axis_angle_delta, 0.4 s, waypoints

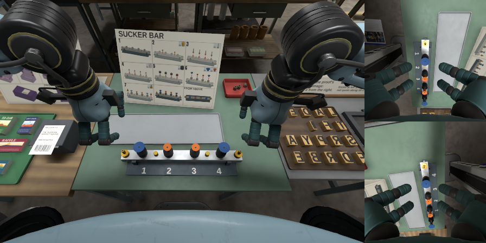R 309 -169 234, 0 0 -100, -99 12 0, 44, tips 19 -31 115, 19 30 114, -19 30 114, -19 -30 114. L 312 171 239, 0 0 -100, 100 0 0, 44, tips 19 30 114, 19 -30 114, -19 -30 114, -19 31 115. Base. Head 0 57. Camera 123 -1 561, 54 0 -84, 0 -100 0

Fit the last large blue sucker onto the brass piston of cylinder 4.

right position: 0.0 -0.1 0.4; rotation: -0.98 0.22 0.00 0.3; thumb: 0.0 0.0 0.0; index: 0.0 0.0 0.0; middle: 0.0 0.0 0.0; ring: 0.0 -0.1 0.0
left position: 0.0 0.0 0.0; thumb: 0.0 0.0 0.0; index: 0.0 -0.1 0.0; middle: 0.0 0.0 0.0
base: 0.0 0.0 0.0
head: -0.1 0.0
